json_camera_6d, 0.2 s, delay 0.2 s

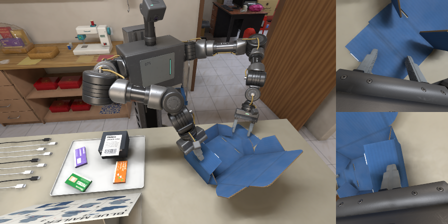R 134 185 677, 43 79 43, -79 56 -23, 0. L 396 108 889, -18 96 22, -93 -24 27, 66. Base. Camera 1544, -1 -73 -68
{"right": {"position": [0.134, 0.185, 0.677], "rotation": [0.426, 0.243, -0.871, -0.794, 0.561, -0.232], "gripper": 0.000}, "left": {"position": [0.396, 0.108, 0.889], "rotation": [-0.316, 0.157, -0.936, -0.931, -0.242, 0.274], "gripper": 0.066}, "base": [0.000, 0.000, 0.000]}

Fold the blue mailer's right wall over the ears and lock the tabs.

{"right": {"position": [0.046, 0.253, 0.654], "rotation": [0.352, 0.308, -0.884, -0.727, 0.685, -0.051], "gripper": 0.000}, "left": {"position": [0.397, 0.089, 0.854], "rotation": [-0.455, 0.197, -0.868, -0.867, -0.318, 0.383], "gripper": 0.110}, "base": [0.000, 0.000, 0.000]}
